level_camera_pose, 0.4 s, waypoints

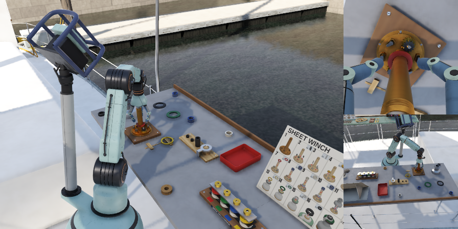R -219 837 1482, -2 100 0, 86 2 51, 64, tips 0 -40 147, 34 20 147, -34 20 147. Base. Camera 941, -2 49 87, 100 5 0
R445709621498600500586502551064t500500500i500500500m500500500 B500500500

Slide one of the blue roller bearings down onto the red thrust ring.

R463709620498600497585503553069t500497500i502501500m498501500
